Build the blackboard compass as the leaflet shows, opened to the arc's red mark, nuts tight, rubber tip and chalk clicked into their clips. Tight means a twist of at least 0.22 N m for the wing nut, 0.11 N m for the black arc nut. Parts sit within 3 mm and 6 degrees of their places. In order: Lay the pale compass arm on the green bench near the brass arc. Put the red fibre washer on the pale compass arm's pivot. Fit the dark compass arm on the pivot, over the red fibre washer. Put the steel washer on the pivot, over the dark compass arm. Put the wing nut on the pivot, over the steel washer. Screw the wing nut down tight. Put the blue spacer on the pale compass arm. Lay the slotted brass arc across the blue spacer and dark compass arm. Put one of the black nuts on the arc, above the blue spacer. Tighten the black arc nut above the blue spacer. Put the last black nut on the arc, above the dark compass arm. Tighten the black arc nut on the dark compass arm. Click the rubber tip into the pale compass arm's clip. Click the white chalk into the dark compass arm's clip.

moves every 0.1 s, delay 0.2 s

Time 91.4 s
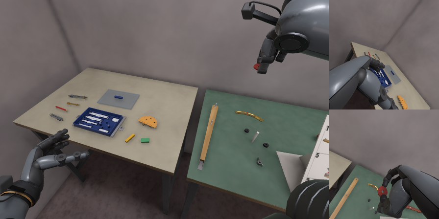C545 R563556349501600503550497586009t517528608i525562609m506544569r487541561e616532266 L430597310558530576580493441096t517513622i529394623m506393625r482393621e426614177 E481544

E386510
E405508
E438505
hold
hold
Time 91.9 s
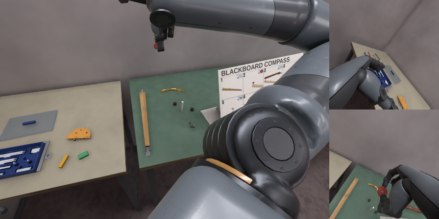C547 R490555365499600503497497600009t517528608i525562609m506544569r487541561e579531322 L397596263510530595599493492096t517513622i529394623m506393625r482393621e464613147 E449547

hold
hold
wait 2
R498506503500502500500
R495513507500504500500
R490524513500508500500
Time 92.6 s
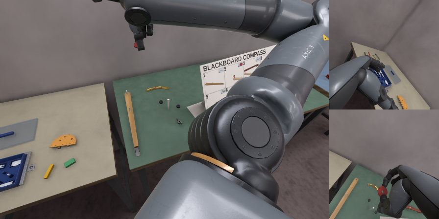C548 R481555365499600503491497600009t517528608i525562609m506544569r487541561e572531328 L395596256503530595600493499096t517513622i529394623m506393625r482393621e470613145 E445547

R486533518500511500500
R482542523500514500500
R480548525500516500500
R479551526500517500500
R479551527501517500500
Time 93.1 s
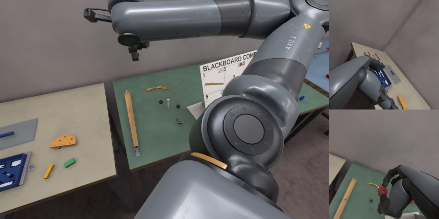C548 R474572374500600502510498599009t517528608i525563609m506544569r487541561e561527336 L395596256503530595600493499096t517513622i529394623m506393625r482393621e470613145 E445547

R480550527501517500500
R479550527501517501500e455506519
R479551527500517501500e451510517
R479550527500517501500e451514514
R479551527501517500500e450520511
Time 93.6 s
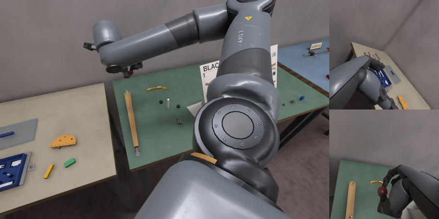C548 R463599388501600502541498591009t517528608i525563609m506544569r487541561e537530348 L395596256503530595600493499096t517513622i529394623m506393625r482393621e470613145 E445547

R479549526501516500500e450523507
R482544523500515501500
R485536520500513501500
R489526514501509501500
R492516509501505501500
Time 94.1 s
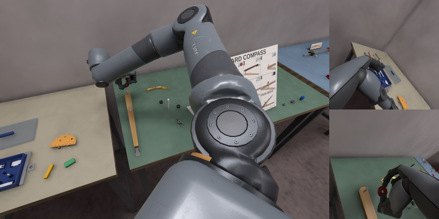C548 R453625402502600501566498575009t517528608i525563609m506544569r487541561e512543351 L395596256503530595600493499096t517513622i529394623m506393625r482393621e470613144 E445547

R497507504501503500500
hold
R500500500
hold
R500500500499500501500
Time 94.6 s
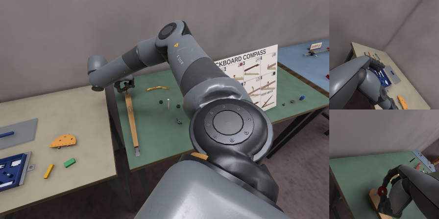C548 R450631405502600503571497570009t517528608i525563609m506544569r487541561e507547351 L395596256503530595600493499096t517513622i529394623m506393625r482393621e470613145 E445547

R500499502497499504500
R501500503494499507500
R502501503491499510500
R503503504491500510500
R502504503494500507500
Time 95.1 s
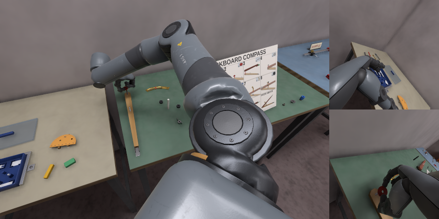C548 R450632406492600494570509570009t517528608i525563609m506544569r487541561e511546351 L395596256503530595600493499096t517513622i529394623m506393625r482393621e470613145 E445547

R500503501
hold
hold
R500500500
hold
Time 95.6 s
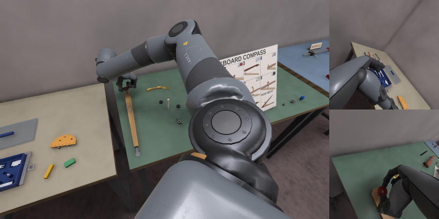C548 R450633406486598489570518570009t517528608i525563609m506544569r487541561e513546352 L395596256503530595600493499096t517513622i529394623m506393625r482393621e470613145 E445547

hold
R500502500
R500503499
R501504499
R501505500
R500505500
R500504500
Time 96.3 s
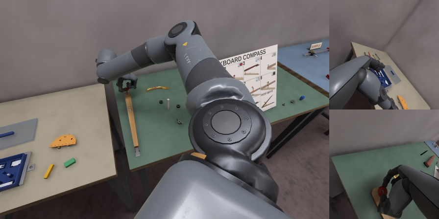C548 R451635406486598489570517570009t517528608i525563609m506544569r487541561e513547352 L395596256503530595600493499096t517513622i529394623m506393625r482393621e470613145 E445547

hold
hold
hold
R500502500
R500505500
R500509500
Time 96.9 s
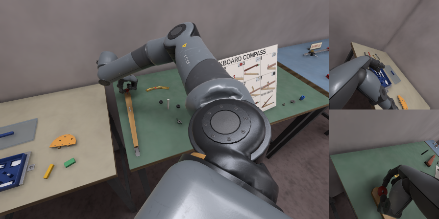C548 R451636406486598489570517570009t517528608i525563609m506544569r487541561e512548352 L395596256503530595600493499096t517513622i529394623m506393625r482393621e470613145 E445547

R500512500e496503499
R500510499
R499506500t500502499
R500504500t500501500i500499500
Rt500499500i500501500
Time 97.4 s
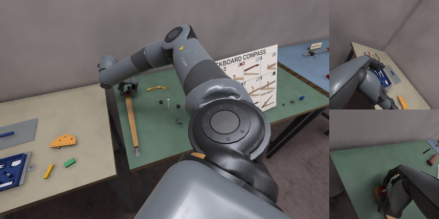C548 R451641406486598489570518570009t517528608i525563609m506544569r487541561e511550351 L395596256503530595600493499096t517513622i529394623m506393625r482393621e470613144 E445547

Ri500502500
Rt500498499i500503500
Rt500497500i500504501
Rt500494500i501508501m500500501r500500501
Rt500494500i501511500m500500503r500499503
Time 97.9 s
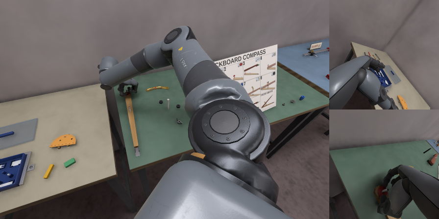C548 R450641406486598489570517570011t517526607i525564608m506544569r487541561e510550351 L395596256503530595600493499096t517513622i529394623m506393625r482393621e470613145 E445547

Ri501511500m500500504r500499504
Ri501507500m500500504
R500499500i500500501m500500503r500500502
R500497500i500497500
R500493500r500500501
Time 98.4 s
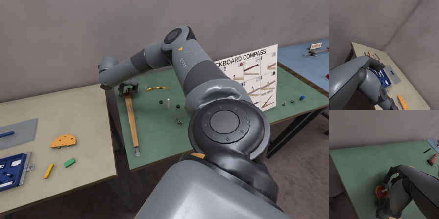C548 R451642406486598489570517570024t517520607i527576609m506544573r487540565e511550351 L395596256503530595600493499096t517513622i529394623m506393625r482393621e470613144 E445547

R500487500i500498500
R500481500
R500476500
R500474500
R500478499
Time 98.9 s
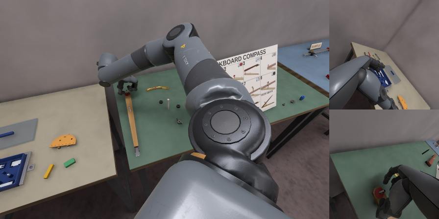C548 R450636406486598489570517570022t517519607i526573609m506544575r487540566e512548351 L395596256503530595600493499096t517513622i529394623m506393625r482393621e470613144 E445547

R500485499
R500492500
hold
hold
hold
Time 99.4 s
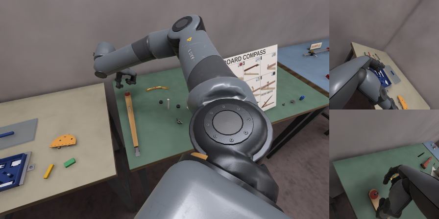C548 R450626406486598489570517570022t517520607i526573609m506544575r487540566e515544352 L395596256503530595600493499096t517513622i529394623m506393625r482393621e470613145 E445547

Re496493499
Re492484497
R499499500e489481496
Re489482495
R499499500e487482494
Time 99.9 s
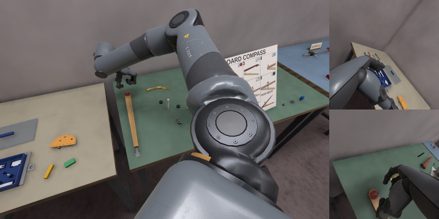C548 R451627406486598489570517570022t517520607i526573609m506544575r487540566e513541351 L395596256503530595600493499096t517513622i529394623m506393625r482393621e470613144 E445547

Re485480492
Re483482492
Re483483491
R499500499500499500500e481484490
Re480485489
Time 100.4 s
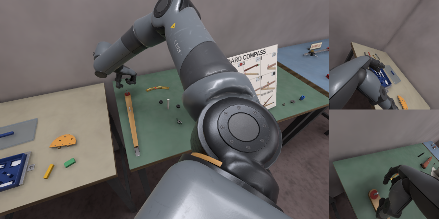C548 R451627406486598489570518569022t517520607i526573609m506544575r487540566e504529347 L395596256503530595600493499096t517513622i529394623m506393625r482393621e470613145 E445547

R500499500e481488489
Re488493493
hold
hold
hold
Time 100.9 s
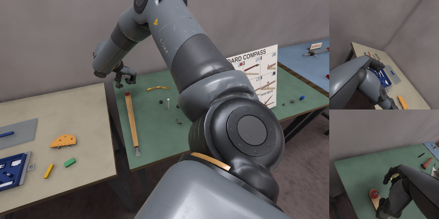C548 R451626406486598489569518570022t517520607i526573609m506544575r487540566e496524343 L395596256503530595600493499096t517513622i529394623m506393625r482393621e470613145 E445547

R500500500
R499498499
R498494495501497501500e510495502
R496487490501493502500e520490503
R494478484502488503500e530487504
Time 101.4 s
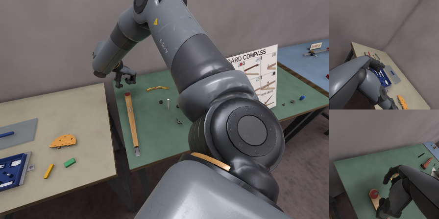C548 R450626405486598489568518571022t517520607i526573609m506544575r487540566e498523343 L395596256503530595600493499096t517513622i529394623m506393625r482393621e470613144 E445547

R491470478503483504500e540486504
R488463471503478505500e551491505
R486458467504475506500e555500505
R485456466504474506500e553508504
R485455467504474506500e544507500
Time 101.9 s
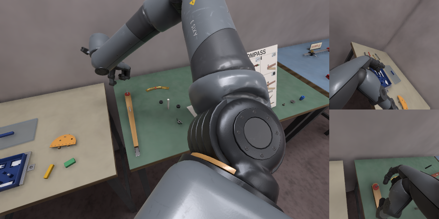C548 R444609392482598489538517591022t517520607i526573609m506544575r487540566e521518345 L395596256503530595600493499096t517513622i529394623m506393625r482393621e470613145 E445547

R486455468504474506500
R484454466503474506500
R484455466503474506500
R485456467502474506500
R485456467500474507500
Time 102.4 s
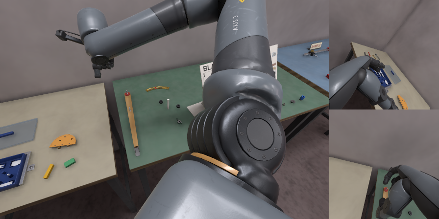C548 R435584374477596487489511599022t517520607i526573609m506544575r487540566e539519343 L395596256503530595600493499096t517513622i529394623m506393625r482393621e470613145 E445547

R485455467498474507500
R485455467498474507500
R484455468497474507500
R484455468497474506500e497489496
R484455468497474506500e493486496
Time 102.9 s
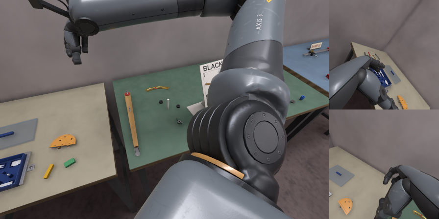C548 R427559356474593473443508582022t517520607i526573609m506544575r487540566e545518341 L395596256503530595600493499096t517513622i529394623m506393625r482393621e470613145 E445547

R484455468497474507500
R484458469497475507500
R486463472497478506500
R489470478498482504500
R492479485498487503500
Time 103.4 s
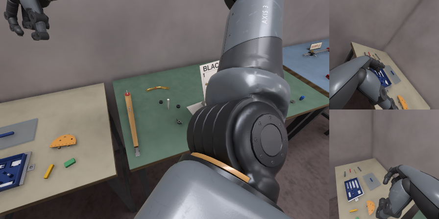C548 R418536339480588457412503547022t517520607i526573609m506544575r487540566e539512340 L395596256503530595600493499096t517513622i529394623m506393625r482393621e470613145 E445547

R495487491499492502500
R498494496
R500499499500499501500
hold
hold
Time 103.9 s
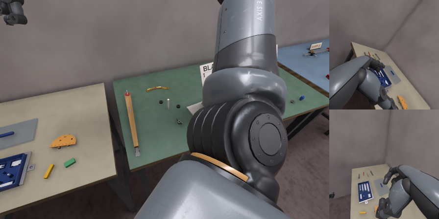C548 R416530334483587454406500535022t517520607i526573609m506544575r487540566e535510340 L395596256503530595600493499096t517513622i529394623m506393625r482393621e470613145 E445547

R500500500
B500500505
B500500513
B500500523
R499500499 B500500531
L499500499 B500500538
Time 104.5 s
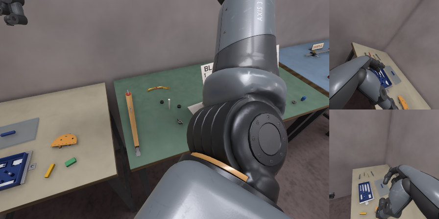C548 R416530334483587453406500534022t517520607i526573609m506544575r487540566e535510339 L395596256503530595600493499096t517513622i529394623m506393625r482393621e469613144 E445547

R499500499 B500500544
L500500499 B500500551
B500500557
R499500499 L500500499 B500500563
B499500567
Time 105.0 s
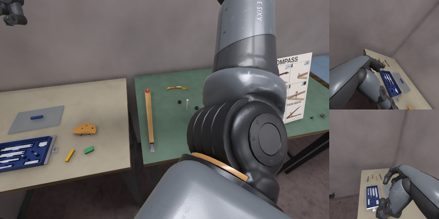C548 R416530334483587453406500534022t517520607i526573609m506544575r487540566e535510340 L395596256503530595600493499096t517513622i529394623m506393625r482393621e470613144 E445547

B499500572
B499500577
R500499499 B499500581
B499500582
L500500499 B499500584
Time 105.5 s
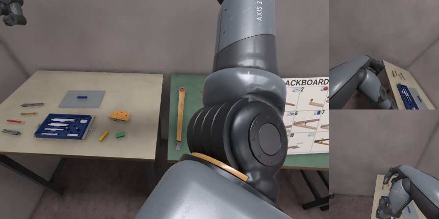C548 R416530334483587453406500534022t517520607i526573609m506544575r487540566e531510340 L395596255503530595600493499096t517513622i529394623m506393625r482393621e472613143 E445547

B499500584
B499500584
B499501583
B499501582
B499501580
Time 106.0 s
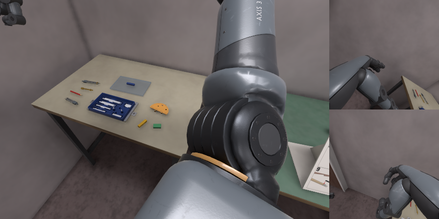C548 R416530334483587453406500534022t517520607i526573609m506544575r487540566e531510340 L395596255503530595600493499096t517513622i529394623m506393625r482393621e472613143 E445547

B499501576
B499501571
R501500500 B499501566
B499501561
L500500501 B499501556
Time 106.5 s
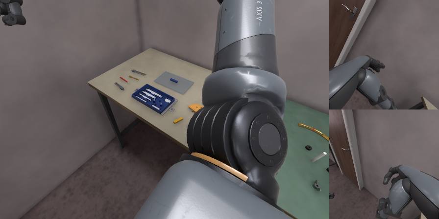C548 R416530334483587453406500534022t517520607i526573609m506544575r487540566e532510340 L395596255503530595600493499096t517513622i529394623m506393625r482393621e472613143 E445547

B499501549
R501500501 B499501542
B499501534
L501499501 B499501526
B499501518
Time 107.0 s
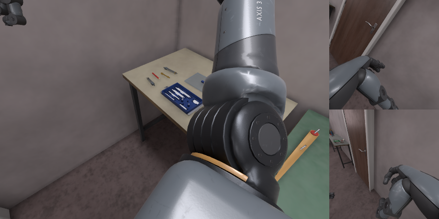C548 R416530334483587453406500534022t517520607i526573609m506544575r487540566e534510340 L395596256503530595600493499096t517513622i529394623m506393625r482393621e471613144 E445547

B500501511
R502500501 B499501504
R501500501 B496501498
B490501496
L502499500 B485501497
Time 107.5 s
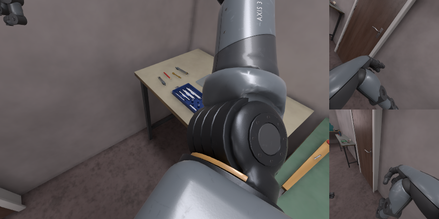C548 R416530334483587453406500534022t517520607i526573609m506544575r487540566e536510339 L395596256503530595600492499096t517513622i529394623m506393625r482393621e470613144 E445547

R503498498500500500500 B479501500
B474501501
B468501502
B464500502
B459500501
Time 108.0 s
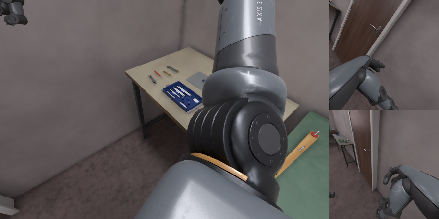C548 R416530334483587453406500534022t517520607i526573609m506544575r487540566e537510338 L395596256503530595600493499096t517513622i529394623m506393625r482393621e471613143 E445547

B454500498
B450500496
B446499495
B442499493
B439499490
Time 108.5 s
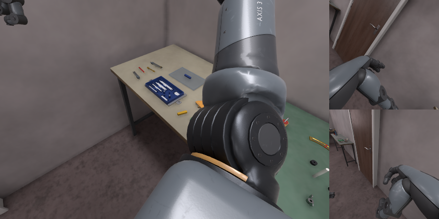C548 R416530334483587453406500534022t517520607i526573609m506544575r487540566e538510338 L395596256503530595600493499096t517513622i529394623m506393625r482393621e472613143 E445547

B436499487
B433499486
B431499483
B429499481
B427500479
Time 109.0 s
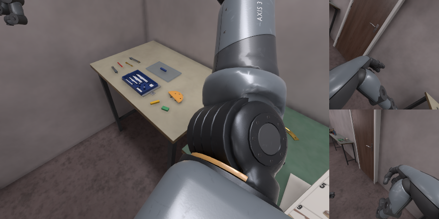C548 R416530334483587453406500534022t517520607i526573609m506544575r487540566e539510337 L395596256503530595600493499096t517513622i529394623m506393625r482393621e472613142 E445547

R501500500 L500500500 B426500478
B426500478
B426500479
B426501478
B427501478
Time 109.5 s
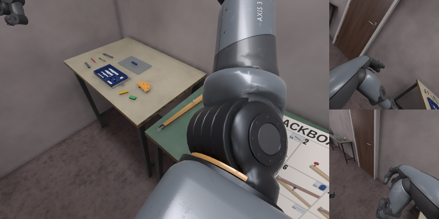C548 R416530334483587453406500534022t517520607i526573609m506544575r487540566e539510337 L395596256503530595600493499096t517513622i529394623m506393625r482393621e472613143 E445547

B428501479
B429501481
B431501481
R499499499 L500500499 B434501482
B436501482
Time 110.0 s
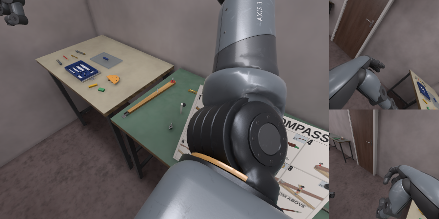C548 R416530334483587453406500534022t517520607i526573609m506544575r487540566e539510337 L395596256503530595600493499096t517513622i529394623m506393625r482393621e472613143 E445547

B439501483
B443500485
B447500486
B450500486
R498501501 B455500486
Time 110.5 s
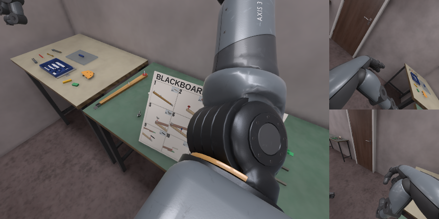C548 R416529334483587453406500534022t517520607i526573609m506544575r487540566e537510338 L395596256503530595600493499096t517513622i529394623m506393625r482393621e471613143 E445547

B460500488
B465500490
B469500491
B475500493
B480500494
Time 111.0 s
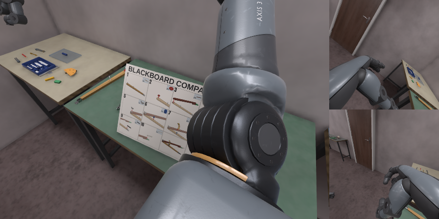C548 R416530334483587453406500534022t517520607i526573609m506544575r487540566e536510339 L395596256503530595600493499096t517513622i529394623m506393625r482393621e470613144 E445547

B486500496
B492500498
B497500499
B500500492
B500500479
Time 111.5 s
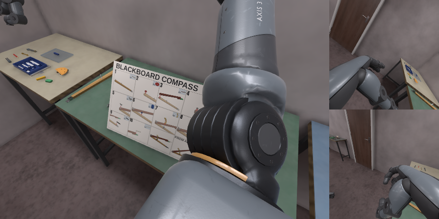C548 R416530334483587453406500534022t517520607i526573609m506544575r487540566e534510340 L395596256503530595600493499096t517513622i529394623m506393625r482393621e469613145 E445547

R501500501 L500500501 B500500462
B500500448
R503499501 L502499502 B500500437
R502500501 B500500431
B500500428
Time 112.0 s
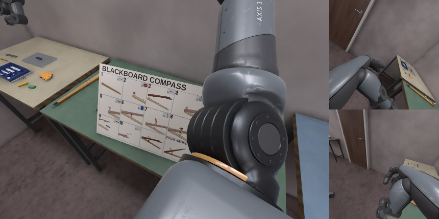C548 R416530334483587453406500534022t517520607i526573609m506544575r487540566e535510340 L395596256503530595600493499096t517513622i529394623m506393625r482393621e470613145 E445547

B500500428
B500500432
B500500441
B500500453
R499500499 B500500466
